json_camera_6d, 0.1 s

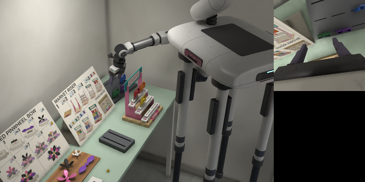R -136 -69 2263, -20 74 64, 57 -44 69, 77. Base. Camera 2113, 0 -84 -54
{"arm": {"position": [-0.136, -0.069, 2.263], "rotation": [-0.795, -0.504, 0.338, 0.574, -0.442, 0.689], "gripper": 0.077}, "base": [0.000, 0.000, 0.000]}

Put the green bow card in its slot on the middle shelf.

{"arm": {"position": [-0.127, -0.047, 2.292], "rotation": [-0.800, -0.500, 0.332, 0.567, -0.445, 0.694], "gripper": 0.077}, "base": [0.000, 0.000, 0.000]}
